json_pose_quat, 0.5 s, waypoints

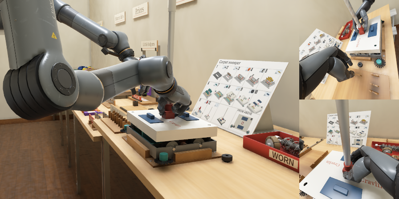R 469 17 939, -3 64 -77, 100 4 -1, 26, tips 17 26 123, 25 68 125, 6 68 125, -14 43 56. L 448 260 972, -1 0 -100, -68 73 1, 16, tips 16 -31 124, 25 -63 124, 6 -63 124, -13 -40 66. Base. Camera 84 -846 1130, 34 92 -16, 94 -35 0
{"right": {"position": [0.469, 0.017, 0.939], "rotation": [0.248, -0.651, -0.679, -0.234], "gripper": 0.026, "thumb": [0.017, 0.026, 0.123], "index": [0.025, 0.068, 0.125], "middle": [0.006, 0.068, 0.125], "ring": [-0.014, 0.043, 0.056]}, "left": {"position": [0.448, 0.260, 0.972], "rotation": [0.006, 0.364, -0.931, -0.003], "gripper": 0.016, "thumb": [0.016, -0.031, 0.124], "index": [0.025, -0.063, 0.124], "middle": [0.006, -0.063, 0.124], "ring": [-0.013, -0.040, 0.066]}, "base": [0.000, 0.000, 0.000]}

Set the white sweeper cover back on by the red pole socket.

{"right": {"position": [0.469, 0.017, 0.927], "rotation": [0.249, -0.647, -0.682, -0.233], "gripper": 0.011, "thumb": [0.019, 0.041, 0.120], "index": [0.024, 0.061, 0.123], "middle": [0.006, 0.061, 0.122], "ring": [-0.013, 0.043, 0.056]}, "left": {"position": [0.448, 0.260, 0.973], "thumb": [0.016, -0.030, 0.124], "index": [0.025, -0.063, 0.125], "middle": [0.006, -0.062, 0.124]}}
